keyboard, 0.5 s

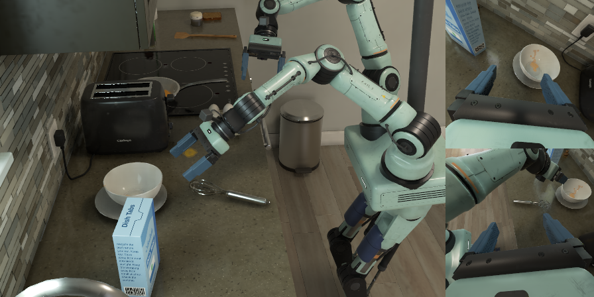R 99 664 1440, -12 62 -77, -99 -14 4, 94. L -122 778 1166, -78 56 -27, -38 -10 92, 94. Camera 924, -1 53 85, 100 2 0

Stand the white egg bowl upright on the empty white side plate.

L> d1
